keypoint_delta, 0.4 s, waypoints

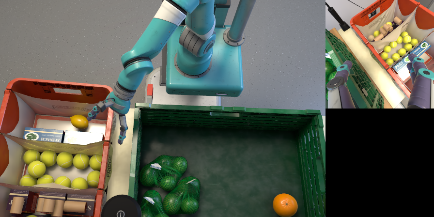R -158 893 294, -44 71 -55, -77 2 64, 103, tips 0 -59 122, 10 58 123, -10 58 123. Camera 1875, 1 93 37, 100 -1 0

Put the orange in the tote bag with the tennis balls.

R614480469563487501532493428t500500500i500500500m500500500
